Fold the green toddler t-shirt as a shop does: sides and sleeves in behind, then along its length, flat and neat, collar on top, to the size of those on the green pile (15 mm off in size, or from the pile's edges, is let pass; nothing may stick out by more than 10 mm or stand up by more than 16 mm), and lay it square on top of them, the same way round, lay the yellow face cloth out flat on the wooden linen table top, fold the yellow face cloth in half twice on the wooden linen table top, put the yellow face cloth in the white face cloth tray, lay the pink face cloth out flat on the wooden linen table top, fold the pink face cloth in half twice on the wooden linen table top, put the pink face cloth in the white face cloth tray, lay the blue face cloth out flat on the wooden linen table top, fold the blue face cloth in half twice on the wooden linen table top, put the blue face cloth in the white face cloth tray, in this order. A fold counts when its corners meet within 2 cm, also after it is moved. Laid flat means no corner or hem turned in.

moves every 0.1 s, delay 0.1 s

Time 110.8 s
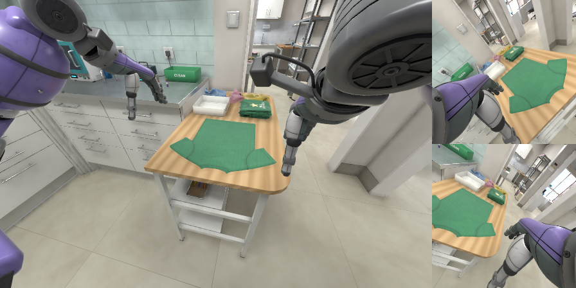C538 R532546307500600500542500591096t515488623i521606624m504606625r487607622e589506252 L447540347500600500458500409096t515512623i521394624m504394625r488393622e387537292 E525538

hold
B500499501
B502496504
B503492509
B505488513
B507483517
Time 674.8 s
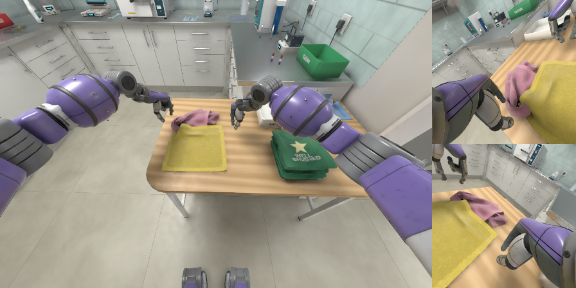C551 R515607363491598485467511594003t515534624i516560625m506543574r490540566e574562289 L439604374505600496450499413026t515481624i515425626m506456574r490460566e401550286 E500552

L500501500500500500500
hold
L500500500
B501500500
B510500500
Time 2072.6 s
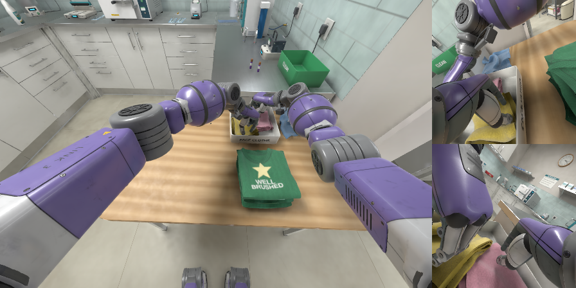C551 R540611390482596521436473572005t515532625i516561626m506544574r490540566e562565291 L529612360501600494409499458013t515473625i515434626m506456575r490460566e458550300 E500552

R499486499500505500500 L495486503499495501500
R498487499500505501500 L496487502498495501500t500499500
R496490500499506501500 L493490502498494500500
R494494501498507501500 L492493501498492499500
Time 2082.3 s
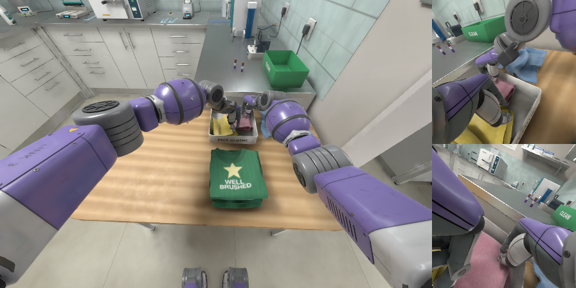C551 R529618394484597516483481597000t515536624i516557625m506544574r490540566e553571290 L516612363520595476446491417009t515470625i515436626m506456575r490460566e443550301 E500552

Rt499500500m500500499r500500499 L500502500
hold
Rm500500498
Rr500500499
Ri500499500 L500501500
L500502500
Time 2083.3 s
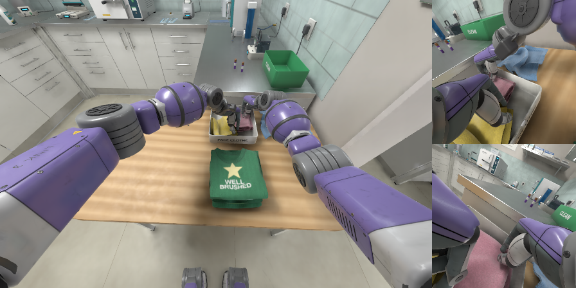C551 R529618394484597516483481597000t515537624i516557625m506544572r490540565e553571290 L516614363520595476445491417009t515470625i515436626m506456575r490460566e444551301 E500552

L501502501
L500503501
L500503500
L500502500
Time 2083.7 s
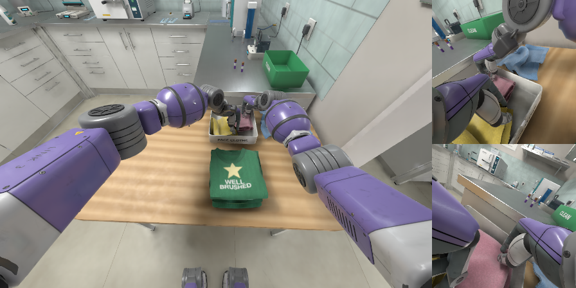C551 R529618394484597516483481597000t515537624i516557625m506544572r490540565e553571290 L516615363519595477446490416009t515470625i515436626m506456575r490460566e445552301 E500552

L500503500
L500503500
L500503500
L500502500
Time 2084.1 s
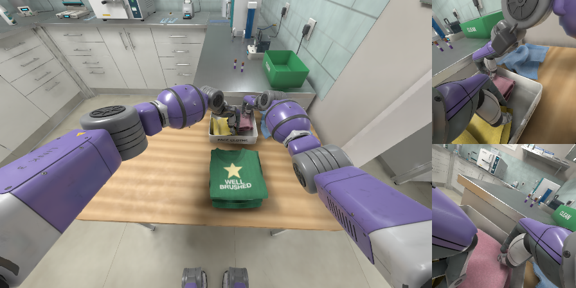C551 R529618394484597516483481597000t515537624i516557625m506544572r490540565e553571290 L516616363519595477446490416009t515470625i515436626m506456575r490460566e445552300 E500552

L500503500
L500503500
L500503500
L500503500
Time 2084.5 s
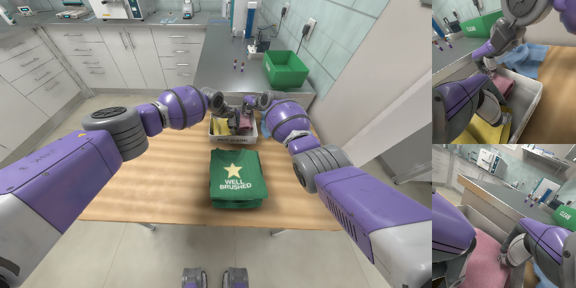C551 R529618394484597516483481597000t515537624i516557625m506544572r490540565e553571290 L516617363519595477446490416009t515470625i515436626m506456575r490460566e445553300 E500552

L500503500
L500503500
L500502500
L500503500
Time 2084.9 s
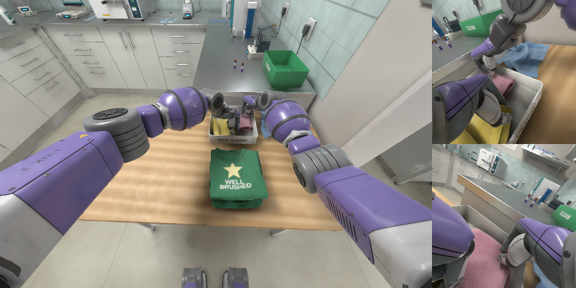C551 R529618394484597516483481597000t515537624i516557625m506544572r490540565e553571290 L516618363519595477446490416009t515470625i515436626m506456575r490460566e446553300 E500552

L500503500
L500503500
L500503501i500501499
L500503500
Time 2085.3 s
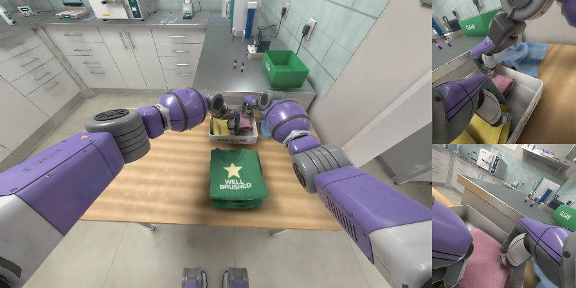C551 R529618394484597516483481597000t515537624i516557625m506544572r490540565e553571290 L516619363519595477446491416009t515470625i515437626m506456575r490460566e446554300 E500552

L500503500t500499500
L500504500
Li500499500
hold
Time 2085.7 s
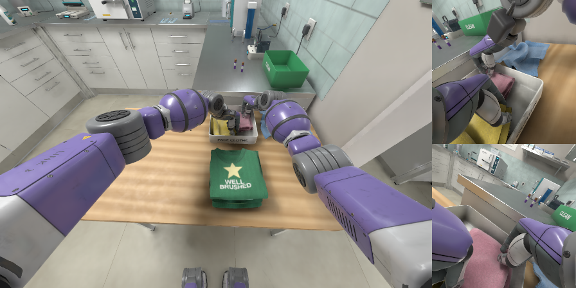C551 R529618394484597516483481597000t515537624i516557625m506544572r490540565e553571290 L516620363519595477446491416008t515470625i515438625m506456575r490460566e447554300 E500552

L500500500
hold
Li499498501
R500500500 Lt500499499
Li499498501
Lr500500499
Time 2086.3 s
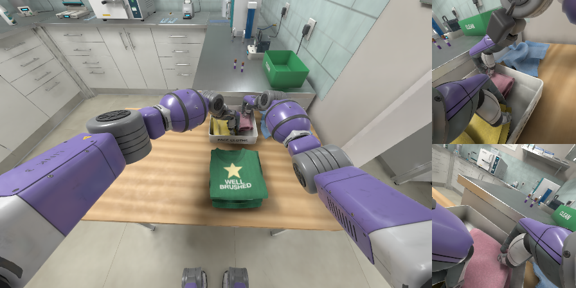C551 R529618394484597516483481597000t515537624i516557625m506544572r490540565e553571290 L516620363519595477446491416008t515469624i515437625m506456575r490460566e447554300 E500552

hold
L500501500500501500500t499500500
L500501499500503500500
L500501499500505500500
L501501499500506500500r500500501
L501501499500506500500t500500501
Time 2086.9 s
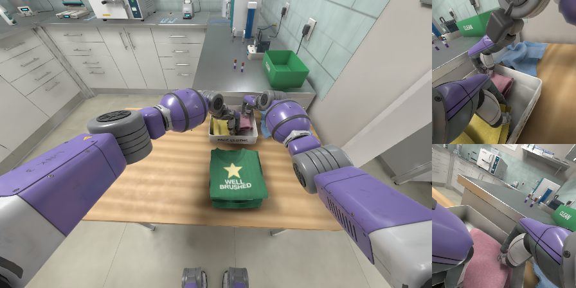C551 R529618394484597516483481597000t515537624i516557625m506544572r490540565e553571290 L516620363518595476443491418008t515469624i515436626m506456575r490460565e447554300 E500552

L501501499500505500500
L501501500500505500500
L501501499499505500500t500501500i500501500
L501501499499506500500
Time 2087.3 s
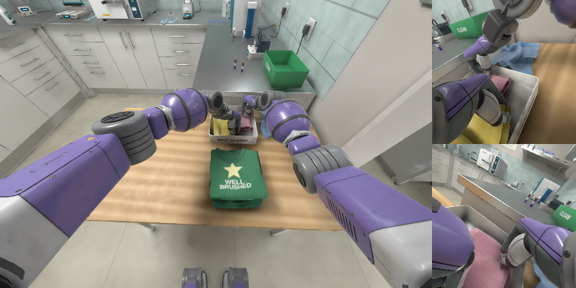C551 R529618394484597516483481597000t515537624i516557625m506544572r490540565e553571290 L517620363517595475437491423008t515469625i515436626m506456575r490460566e449555299 E500552

L501501499500506500500
L501501499500505500500
L501500499500505500500t500501500
L501500499500505500500
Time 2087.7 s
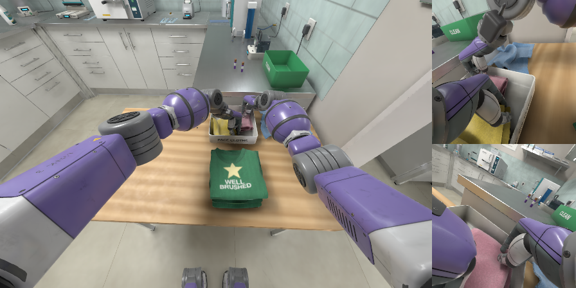C551 R529618394484597516483481597000t515537624i516557625m506544572r490540565e553571290 L517620362514595473431490428008t515469624i515437626m506456575r490460566e452555299 E500552

L501501500500506500500
L500501500500505500500
L501500500500505500500
L501500500500505500500
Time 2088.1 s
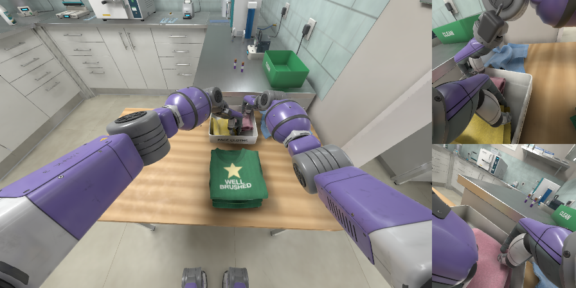C551 R529618394484597516483481597000t515537624i516557625m506544572r490540565e553571290 L517620362512595472426490434008t515470624i515437626m506456575r490460566e457554299 E500552

L501500499500506500500
Rt501500500 L501501499500505500500
hold
hold
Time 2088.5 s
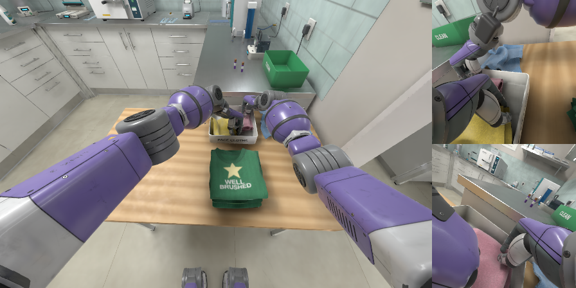C551 R529618394484597516483481597000t515537624i516557625m506544572r490540565e553571290 L517620362510595471421491440008t515470624i515437626m506456575r490460566e464552298 E500552

hold
R500497500 L499497500t500501501i500499500
R499494500t500499500 L499494500t500502501
R499491500i500501500 L499492500
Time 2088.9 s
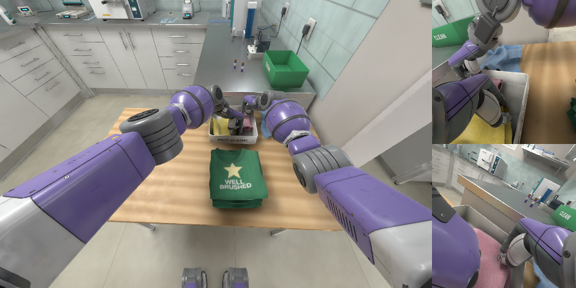C551 R529617394484597516483481597000t515537624i516557625m506544572r490540565e553571290 L517620362510595471421491440009t515470624i515437626m506456575r490460566e463552298 E500552

R499491501t500497501i500503501m500500501r500500501 L500492500t500501500i500499500
R500490501t500496501i499505501m500500502 L501492500
R500491500 L500492501t500500499
R503490499501497499500r500500501 L500491502502497499500t500501499i499498499
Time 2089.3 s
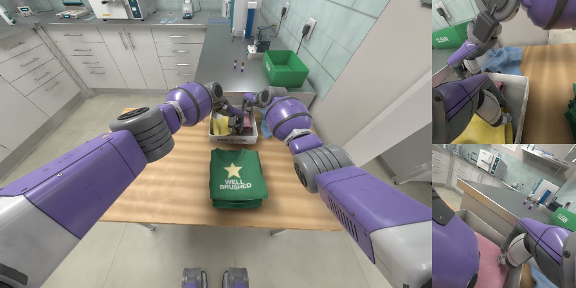C551 R529613394484597516483481597003t515534625i516560625m506544574r490540565e554571290 L517616362510595471421491440011t515472625i515436626m506456575r490460566e458552299 E500552

R506489499502495498500t500498500 L499491501503495499500
R509488499503494497500 L499492500504494498500i500498500
R509487499503493497500i500501500 L500491500504494497500t500502500i500498500
R510488498503493497500 L500491501504493497500e477497501
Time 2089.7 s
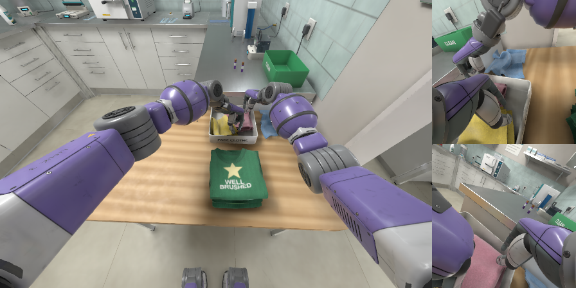C551 R531609394485597518477479595005t515532625i515561626m506544574r490540566e557571289 L517613362513596476424494435012t515472624i515434625m506456575r490460566e450552300 E500552

R509488498503493498500 L500492501504493498500i500498500
R510489498503493498500 L501493503506490498500
R510489499502493498500t500499500i500501500 L504496504507487498500
R512490498502493499500 L506496505507486498500
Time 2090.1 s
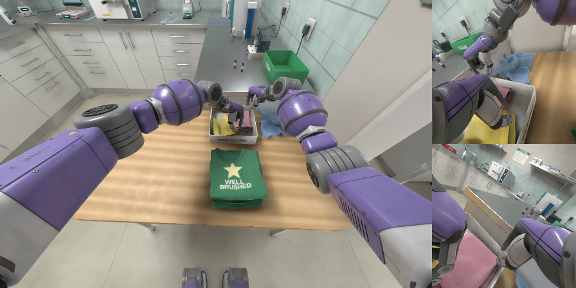C551 R535604393487597520467476591006t515532625i516562626m506544574r490540566e561570289 L518610363518597484432501427015t515474624i515433625m506456575r490460566e442551301 E500552

R513492497503492500500 L507497505507486498500t501502500i500499500
R516493497503491500500 L506497505508485499500
R515493497502491501500i500501500 L507498504508485499500t500502500i499498500
R515493497502491501500 L507497505507485498500i500499500
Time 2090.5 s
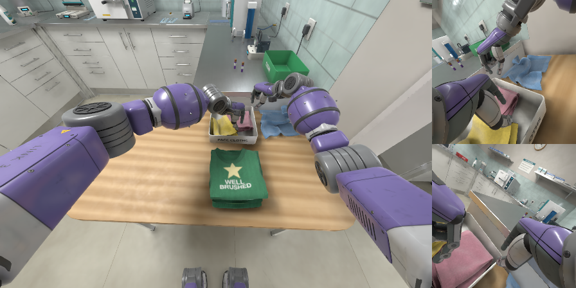C551 R540601392486596522457473586007t515531625i516562625m506544574r490540566e565568288 L520609366522598499448511415016t515475624i515432625m506456575r490460566e438550301 E500552

R516493496503491501500t500499500 L507498505507485498500i500498500
R516494496503491501500i499501500 L507497506508485498500i500499500e508509498
R516494496502491501500 L507497505508485498500t500501500i500499500
R515494497502491501500 L507497506508485499500
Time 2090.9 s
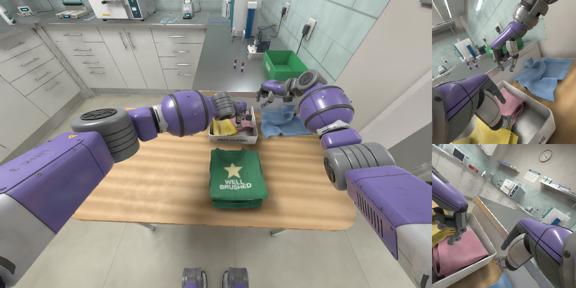C551 R547598390481595524445469578008t515530625i515563625m506544574r490540566e569565289 L523607369523596516469522407018t515476624i515430625m506456575r490460566e441554299 E500552

R515493497502491501500i500501500 L507497506508485499500t500502500i500499500
R515494497502491500500 L507498505508485499500t500501500
R515494497502491500500 L507498505508486499500
R509496497501494500500 L506502503505491499500
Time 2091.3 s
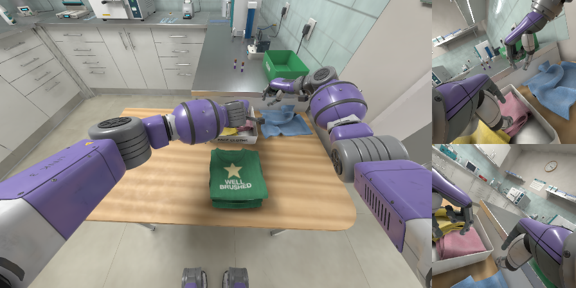C551 R553595389477594524437467570009t515530625i515563625m506544574r490540566e571561290 L526606371521594529487532406020t515477624i515429625m506456575r490460566e446558298 E500552

R504498498501497500500 L504506501
R501500499500498500500 L502509500
R501500499 L503509500
R501499499500499500500 L504509499
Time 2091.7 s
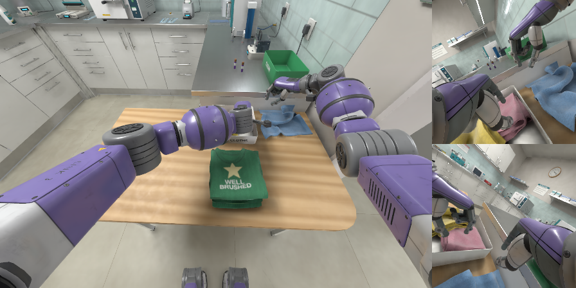C551 R555594388476594524433466565009t515530625i515563625m506544574r490540566e572558292 L527608372519592534495536407020t515477624i515429625m506456575r490460566e451561297 E500552

R501501499500499500500 L504509499
R501500499500498500500 L503509499
R501500499 L503509500
R501500499500498500500 L503509500
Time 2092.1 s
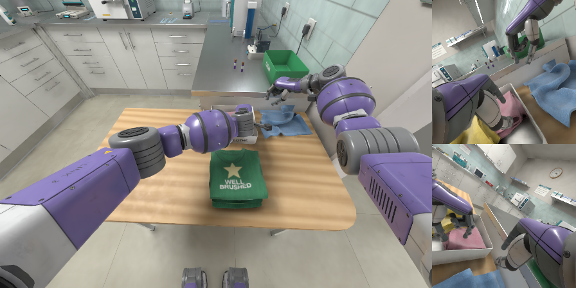C551 R556594388475594524431466564009t515530625i515563625m506544574r490540566e572557292 L529611372519592534495536407020t515477624i515429625m506456575r490460566e453562296 E500552

R502500499 L503508499
L502505499
hold
hold
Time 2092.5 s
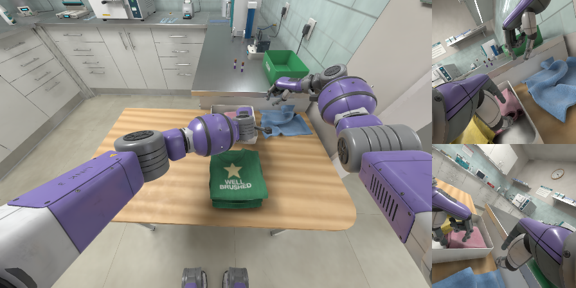C551 R556594388475594523430466563009t515530625i515563625m506544574r490540566e572556292 L530614372519592534495536407020t515477624i515429625m506456575r490460566e455564295 E500552

hold
L500501501
L501501502
L502501503e505496501
L503500503
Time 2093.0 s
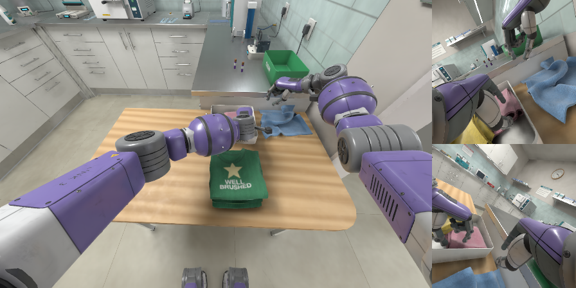C551 R556594388475594523430466563009t515530625i515563625m506544574r490540566e572556292 L531615372519592534495536407020t515477624i515429625m506456575r490460566e457563295 E500552

L503500503
L502501503500499500500
L502501504
L501500504
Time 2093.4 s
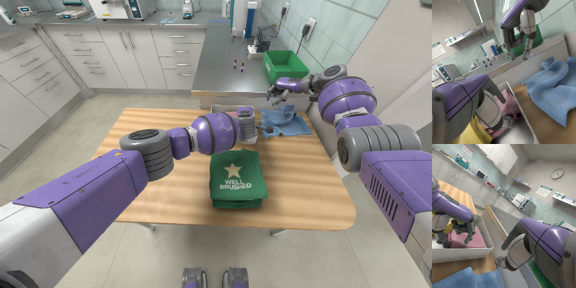C551 R556594388475594523430466563009t515530625i515563625m506544574r490540566e572556293 L531615373519592534495536407020t515477624i515429625m506456575r490460566e458563295 E500552

L501500504
L500500504
L500500503
L500500503
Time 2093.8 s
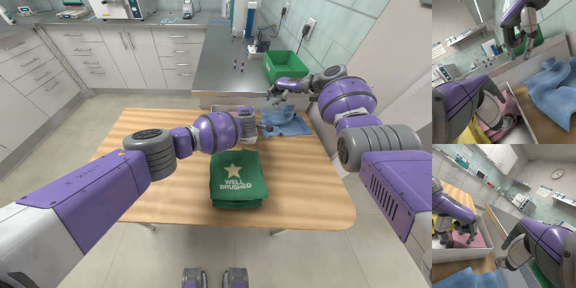C551 R556594388475594523430466563009t515530625i515563625m506544574r490540566e572556293 L532615375519592534496536407020t515478624i515429625m506456575r490460566e460562295 E500552

L500500504
L500500504
L500500503
L500501503
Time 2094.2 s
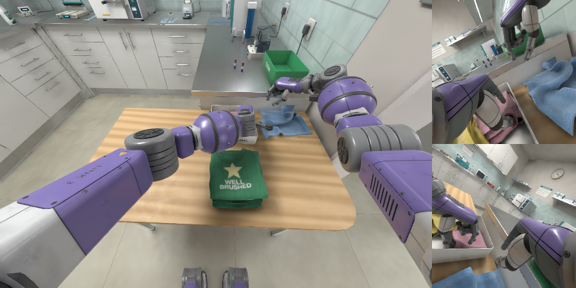C551 R556594388475594523430466563009t515530625i515563625m506544574r490540566e572556293 L532615376519592534496536407020t515478624i515429625m506456575r490460566e461562295 E500552

L500501504
L500500504
L500500503
hold
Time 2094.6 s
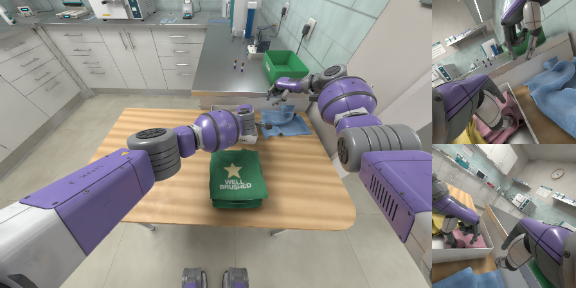C551 R556594388475594523430466563009t515530625i515563625m506544574r490540566e572556293 L532615378519592534496536407020t515478624i515429625m506456575r490460566e463562294 E500552

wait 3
L501499500
L501498500
L502497500
L501497500501501500500
